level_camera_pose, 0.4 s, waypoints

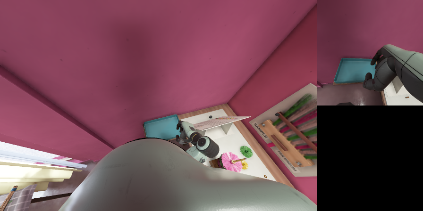R 122 678 252, -38 92 6, 14 0 99, 19, tips 22 30 129, 23 83 130, 8 52 89, -13 49 79. Base. Head -14 55. Camera 998, 0 82 57, 100 0 0
R531670313462592506514500599019t500500500i500500500m500500500r500500500 B500500500 E500500

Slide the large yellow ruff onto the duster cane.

R531670313461592506514500599019t501499500r499499500 B393492593
